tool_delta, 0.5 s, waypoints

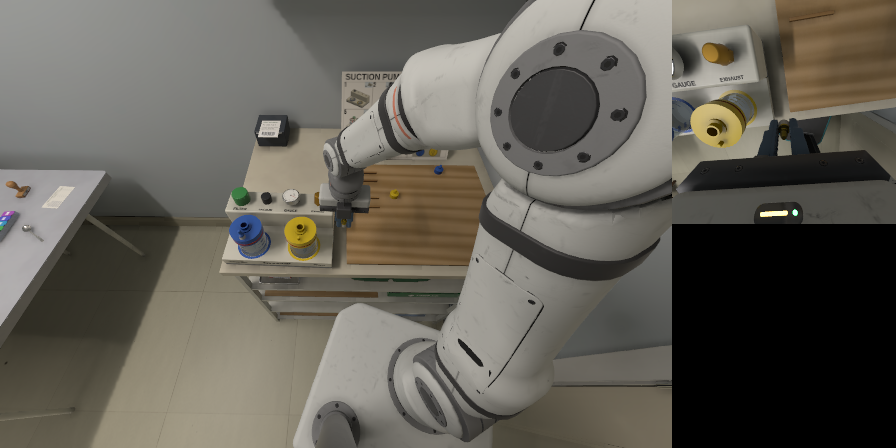R 21 548 357, 1 100 -1, 100 -1 -7, 15. Base. Head 20 57. Camera 717, 0 84 54, 100 0 0

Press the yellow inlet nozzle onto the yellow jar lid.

R467402483500500500485 B500500500
